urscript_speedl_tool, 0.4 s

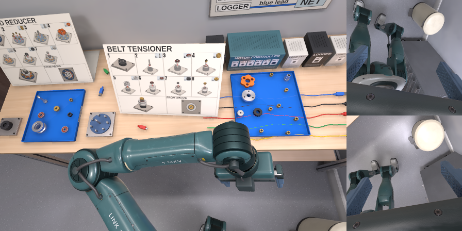R 649 535 -77, 0 100 0, 93 0 -37, 110. L 142 534 41, 36 90 -23, 93 -38 -4, 110. Base. Camera 790, -9 92 39, 100 10 0

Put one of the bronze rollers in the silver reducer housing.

speedl(in_tool([0.000, 0.000, 0.000, 0.00, 0.00, 0.00]), a=5) # right
rq_move(0) # right
speedl(in_tool([0.018, 0.047, 0.049, 0.39, 0.14, -0.01]), a=5) # left
rq_move(0) # left
set_base([0.000, 0.000, 0.000])
